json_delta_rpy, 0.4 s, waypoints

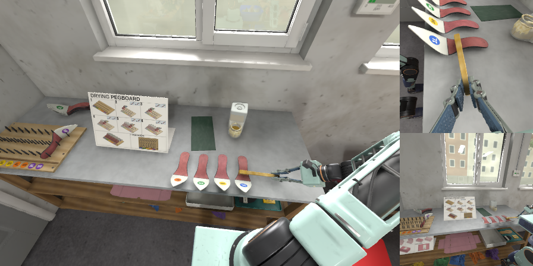R 391 -183 38, 25 64 -72, 95 -3 30, 13. Base. Head 6 49. Camera -2 143 757, 66 7 -75, 10 -99 0

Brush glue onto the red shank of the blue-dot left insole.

{"arm": {"position": {"x": -15.5, "y": 1.3, "z": -2.3}, "rotation": {"roll": -0.2, "pitch": 5.8, "yaw": -0.1}, "grip": 0.07}, "base": {"forward": 0.0, "left": 0.1, "turn_left": 0.0}, "head": {"pan": -0.2, "tilt": -0.1}}
